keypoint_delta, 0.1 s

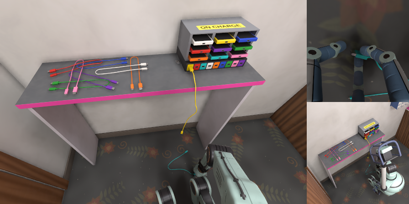R 350 1233 269, -1 100 -1, -98 -1 18, 22, tips 0 -33 147, 10 7 148, -10 7 148. Base. Head -15 50. Camera 1253, 0 77 64, 100 0 0

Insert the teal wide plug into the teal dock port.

R502500499484500501515500499t500500499i492500497m509499496
